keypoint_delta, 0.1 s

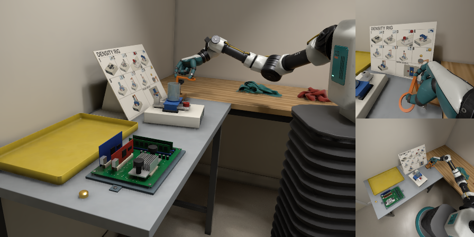R 36 264 1384, -27 74 -62, -94 -6 33, 35, tips 15 13 124, 15 81 126, 6 44 69, -10 40 61, -20 39 55. Base. Camera 396, 1 33 94, 100 -4 0

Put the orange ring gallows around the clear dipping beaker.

R502481500485499505513501495t501518498i502481498m500500498r500500498l500500498 B500500500
